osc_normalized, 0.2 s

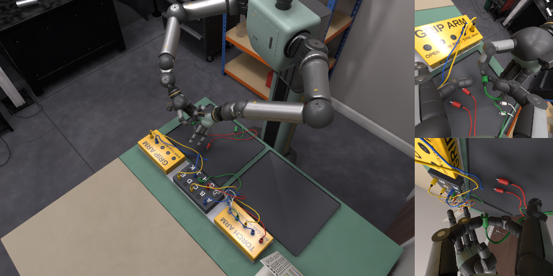R 557 89 129, -11 80 -60, -79 -43 -44, 7, tips 0 -11 130, 23 86 142, 0 14 130, -23 79 145. L 553 110 162, 43 -59 -68, -48 -79 38, 35, tips 0 27 129, 23 -100 131, 0 -26 131, -23 -102 129. Base. Camera 914 938 1271, -27 -52 -81, -88 47 -1

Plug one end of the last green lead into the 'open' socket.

[0.050, -0.054, 0.003, 0.059, -0.043, -0.041, 1.00, 0.000, 0.000, 0.000, 0.000, 0.000, 0.000, 0.000, 0.000, 0.000, 0.000, 0.000, 0.000, 0.000, 0.002, 0.000, 0.000, 0.000, 0.000, 0.44, 0.000, 0.000, 0.000, 0.000, 0.000, 0.000, 0.000, 0.000, 0.000, 0.000, 0.000, 0.000, 0.000, 0.000, 0.000]
